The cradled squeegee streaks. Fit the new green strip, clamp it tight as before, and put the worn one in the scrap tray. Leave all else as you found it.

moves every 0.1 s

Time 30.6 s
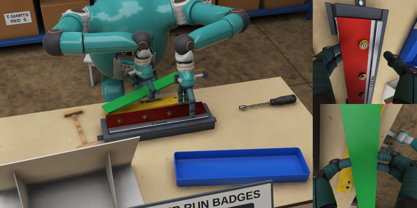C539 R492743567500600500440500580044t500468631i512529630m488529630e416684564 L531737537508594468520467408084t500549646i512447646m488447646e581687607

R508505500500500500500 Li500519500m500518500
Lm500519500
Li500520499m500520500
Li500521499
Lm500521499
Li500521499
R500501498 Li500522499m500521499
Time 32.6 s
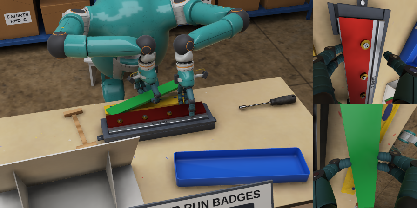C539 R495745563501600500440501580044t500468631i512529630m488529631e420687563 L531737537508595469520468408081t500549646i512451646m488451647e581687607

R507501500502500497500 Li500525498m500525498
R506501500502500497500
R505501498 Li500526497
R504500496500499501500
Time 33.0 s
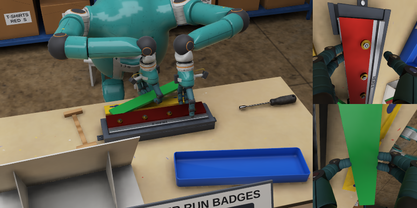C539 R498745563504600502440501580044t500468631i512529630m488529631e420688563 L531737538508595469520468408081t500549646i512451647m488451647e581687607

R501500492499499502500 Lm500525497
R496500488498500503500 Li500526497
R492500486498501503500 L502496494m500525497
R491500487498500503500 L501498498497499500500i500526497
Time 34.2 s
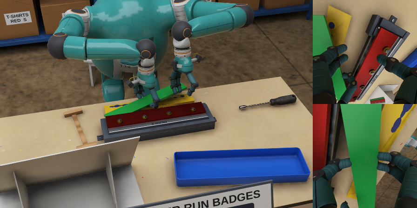C539 R494745556499600498440501580044t500468631i512529630m488529631e420687563 L528732556505597477559478422058t500531631i512456647m488456647e586683612

L492508552509466509500t500498506i500510499m500509499e512496513
L491509553509465508500t500507505i500507491m500507490e511495513
L492509551509466507500t500500496i500509484m500509484e508496511
L493509546509469505500t500498494i500506486m500507487
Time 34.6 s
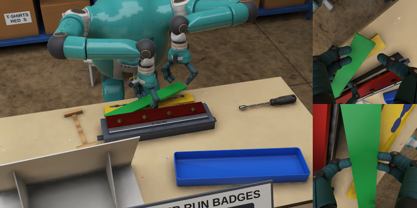C539 R494745556499600498440501580044t500468631i512529630m488529631e420687563 L525736579502600492592495460047t500532633i512468635m488468635e590682617

L494509536508474503500t500495497i500501498m500501499
L496507526506481502500t500497503i500502503m500503502
L498505516504488502500t500509506i500501498m500501498
L499502507t500505500
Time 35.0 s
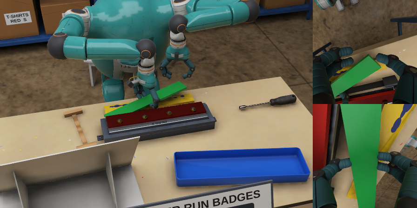C539 R494745556499600498440501580044t500468631i512529630m488529631e420687563 L524739589500600499599500483043t500530634i512470635m488470634e592682620

Lt500500496
L499500499500500500500t500496495i500502499m500501499
Lt500499498i500501499m500501499
Lt500495498i500507498m500507498
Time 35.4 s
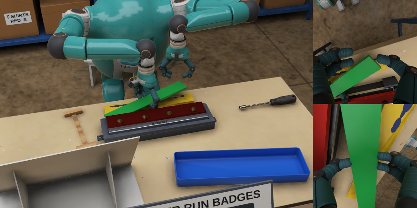C539 R494745556499600498440501580044t500468631i512529630m488529631e420687563 L523739590500600500599500484042t500531630i512471631m488471631e592682620

Lt500498500i500501500m500501500
L500501500t500499500
L498506500
L496512499
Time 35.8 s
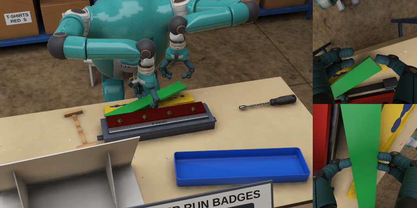C539 R494745556499600498440501580044t500468631i512529630m488529631e420687563 L523741590500600500599500484039t500529630i512473631m488472631e592682619

L496514498
L496513497
L495508497
L495504496
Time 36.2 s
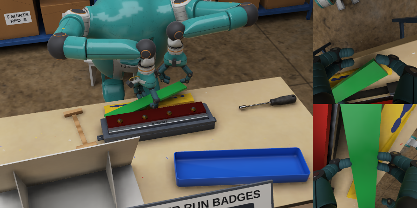C539 R494745556499600498440501580044t500468631i512529630m488529631e420687563 L521745589500600500599500484040t500529630i512472631m488472631e591685617

L495502496
R499500499t500513494i500489497m500490497 L495500497
Rt500505498i500496499m500496499
Rt500499501i500501500m500501500
Rt500498503i500502500m500502500 L498500498500501500500t500497499
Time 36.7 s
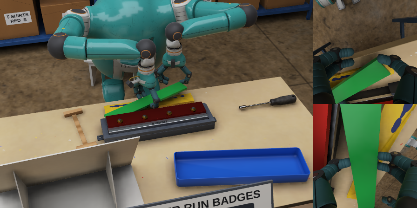C539 R494745556499600498440501580047t500466632i512530631m488530631e420687563 L520746588500600500599500485042t500532630i512472631m488472631e590685615

Rt500498505i500503501m500503501 Lt500496499
Rt500497507i500504504m500504503 Lt500495498
Rt500497505i500506507m500506507 L498499498
Rt500498500i500504505m500505505 Lt500494498
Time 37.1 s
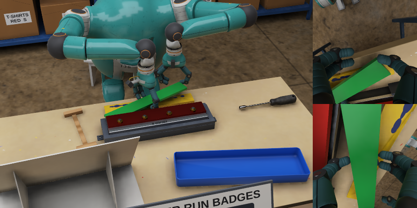C539 R494745556499600498440501580057t500462639i512536636m488536636e419687563 L520746588500600500599500484042t500532630i512472631m488472631e590685615

Rt500500498
Lt500494498
Lt500494498
Lt500494498
Lt500493498
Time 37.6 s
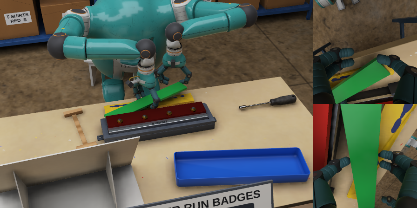C539 R494745556499600498440501580057t500463637i512537637m488537637e419687563 L520746588500600500599500484041t500531630i512472631m488472631e590685615

R500499500
R500497500
R499490499
R499483499
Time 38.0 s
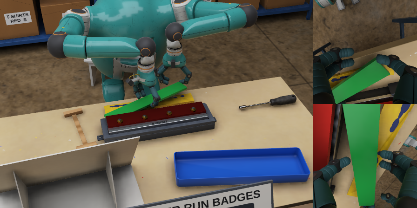C539 R494743556499600498439501580057t500463637i512537637m488537637e420686563 L520746588500600500599500484040t500530630i512472631m488472631e590685615

R499476499 L499498495500502500500
R499474499t500502497i500496494m500496494 L501499492500503500500t500493498
R499483497501495500500t500511493i500488494m500488494 L504499488500505500500
R499494495502489499500i500488495m500488495 L507499484500506500500
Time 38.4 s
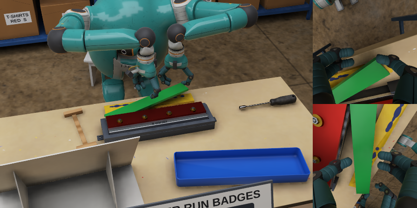C539 R494734555499600498437501578049t500466634i512532633m488532633e420682564 L522746586500600501598500481040t500529630i512472631m488472631e590686616

R499499493502483499500t500508496i500490498m500490498 L510499480499508500500t500493497
R498499491501477499500i500489499m500488499e499500500 L512498477499510500500
R498498490500471500500t500502500i500494500m500495500 L512498474500511500500
R498497489499467500500t500506500i500495500m500495500 L512499472500511500500e498502497
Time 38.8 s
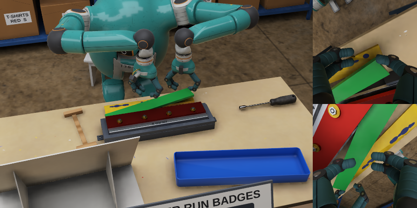C539 R494733551500600500412500547027t500475630i512519631m488519631e420683564 L530746576500600501595500468039t500529629i512472631m488472631e592687616

R499498488499462500500i500496500m500496500 L511499471500511501500t500494498e497502496
R498498486500459500500 L510498471499512500500e495502494
R498497485500456499500t500504500 L508499472499511500500e493502492
R498497483499454499500t500504500 L506499474500510500500t500495498
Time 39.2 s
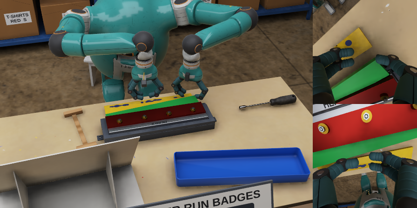C539 R493731546500600500400500494019t500480630i512516631m488516631e421685563 L535746566500600500590500456039t500528629i512472631m488472631e591689615

R497498482499453500500t500504500 L503498479500509500500
R497498482499451500500t500501499i500497499m500497499 L501499484499507500500
R497499481499450499500t500501500i500499500m500499500 L499499489499505500500t500495499
R498500482499451499500 L497498492t500496499
